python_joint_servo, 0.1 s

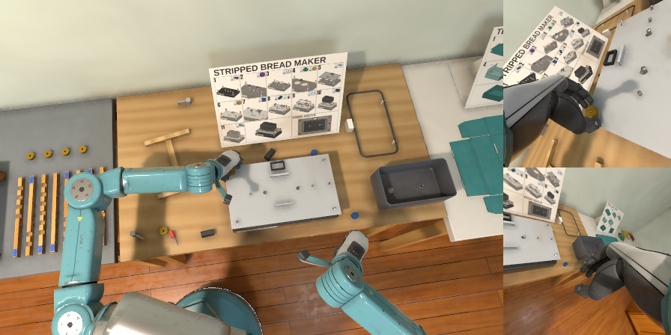R joints 138 71 -88 133 85 -107 85, 418 -321 263, 0 0 -100, 87 -49 0, 26, tips 15 26 125, 24 67 126, 7 67 126. L joints 105 24 -91 96 60 -70 61, 590 32 106, 0 0 -100, -96 30 0, 35, tips 15 -22 125, 24 -72 125, 7 -72 125. Torso joints 211. Base. Camera 268 -124 1195, 31 8 -95, 26 -97 0
right.servo_j([2.417, 1.238, -1.543, 2.327, 1.490, -1.876, 1.482])
right.gripper.move(0.026)
right.move_thumb(0.015, 0.026, 0.125)
right.move_index(0.024, 0.067, 0.126)
right.move_middle(0.007, 0.067, 0.126)
left.servo_j([1.829, 0.412, -1.581, 1.684, 1.050, -1.225, 1.071])
left.gripper.move(0.035)
left.move_thumb(0.015, -0.022, 0.125)
left.move_index(0.024, -0.072, 0.125)
left.move_middle(0.007, -0.072, 0.125)
torso.move(0.211)
base.move(0.000, 0.000, 0.000)

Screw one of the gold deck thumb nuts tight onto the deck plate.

right.move_thumb(0.015, 0.027, 0.125)
right.move_middle(0.006, 0.067, 0.126)
left.servo_j([1.824, 0.412, -1.582, 1.683, 1.045, -1.223, 1.073])
left.move_middle(0.006, -0.071, 0.125)
base.move(0.000, 0.000, 0.001)
